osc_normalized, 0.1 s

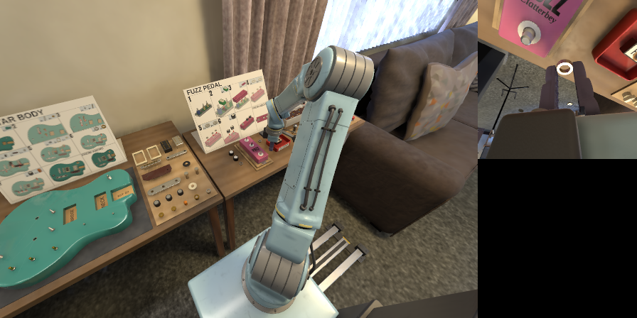R 436 -300 878, -1 1 -100, 72 -70 -1, 18. Camera 7 142 1446, 58 -37 -73, -54 -84 0

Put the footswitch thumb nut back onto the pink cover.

[0.003, 0.045, 0.012, 0.007, -0.006, 0.304, 1.00]
